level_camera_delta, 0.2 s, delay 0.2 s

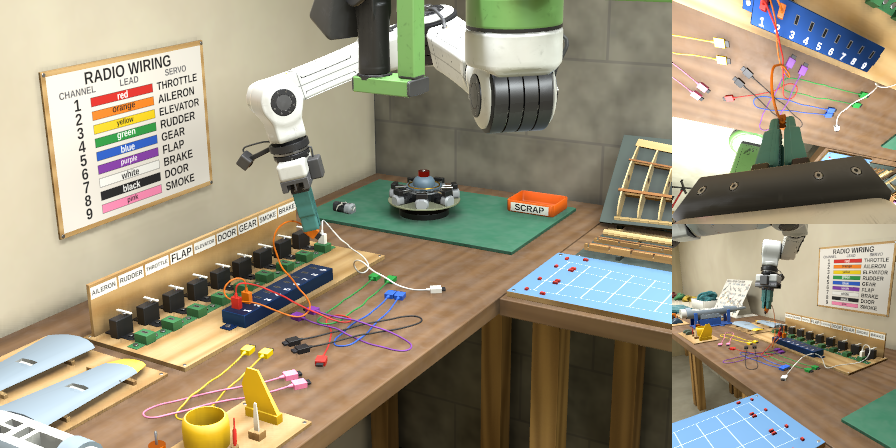R -64 556 1731, 22 98 -1, 8 -1 100, 9. Base. Camera 756, -1 31 95, 100 3 0

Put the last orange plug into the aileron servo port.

R415487419505529529491 B500500500
